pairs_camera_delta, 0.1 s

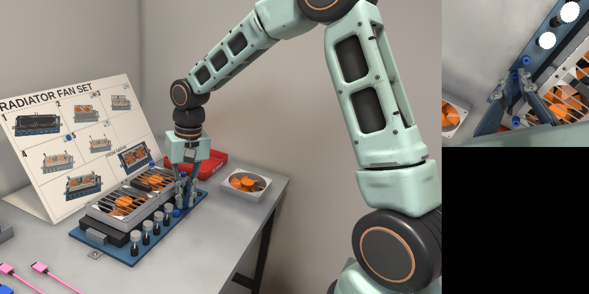R -93 134 813, -9 90 42, -91 9 -40, 14. Base. Camera 505, 9 -90 -42

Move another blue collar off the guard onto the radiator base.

grip=+11 | base forward=+0 left=+0 turn_left=+0.0
